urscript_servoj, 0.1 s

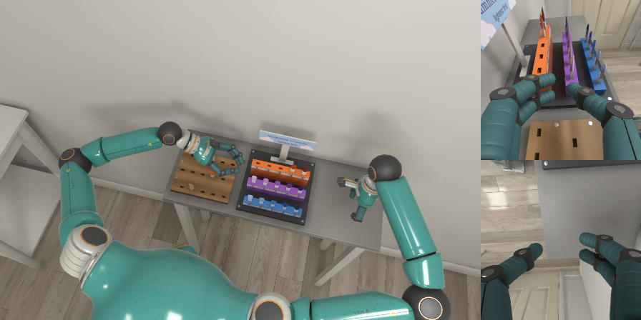R joints 110 95 -73 104 108 -97 29, 454 -371 179, 1 0 -100, 99 11 1, 44, tips 0 -31 145, 12 30 146, -12 31 147. L joints 70 59 -42 111 -76 46 -129, 486 2 113, 10 -87 -47, -99 -5 -11, 13, tips 0 16 145, 12 -15 147, -12 -15 146. Torso joints 425. Base. Camera -31 -174 1198, 44 14 -89, 34 -94 2
servoj([1.9226, 1.6649, -1.2740, 1.8185, 1.8822, -1.6973, 0.5142]) # right
rq_move(165) # right
set_thumb([0.000, -0.031, 0.145]) # right
set_index([0.012, 0.030, 0.146]) # right
set_middle([-0.012, 0.031, 0.147]) # right
servoj([1.2185, 1.0245, -0.7332, 1.9443, -1.3270, 0.8010, -2.2458]) # left
rq_move(228) # left
set_thumb([0.000, 0.016, 0.145]) # left
set_index([0.012, -0.015, 0.147]) # left
set_middle([-0.012, -0.015, 0.146]) # left
set_torso([0.425])
set_base([0.000, 0.000, 0.0000])

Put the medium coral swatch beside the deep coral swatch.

servoj([1.9212, 1.6639, -1.2751, 1.8181, 1.8810, -1.6965, 0.5140]) # right
servoj([1.0999, 1.1278, -0.6857, 1.9917, -1.2253, 0.7954, -2.3768]) # left
rq_move(227) # left
set_thumb([0.000, 0.015, 0.145]) # left
set_middle([-0.012, -0.014, 0.146]) # left
